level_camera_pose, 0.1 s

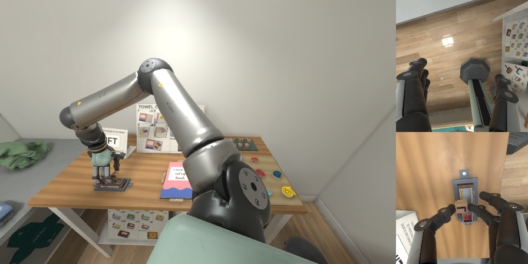R -385 488 407, 2 100 3, -4 3 -100, 20, tips 0 -21 144, 23 41 147, 0 17 146, -23 52 147. L -561 304 -191, 0 100 0, 32 0 95, 126, tips 0 76 145, 23 -74 147, 0 -74 147, -23 -74 147. Base. Head -71 33. Camera 567, 0 55 84, 100 0 0
R404622352502600503496503400020t500500500i500500500m500500500r500500500 L360576202500600500532500595126t500500500i500500500m500500500r500500500 B500500500 E500500

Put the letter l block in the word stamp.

R404622351501600500497500400006t500504499m500496499
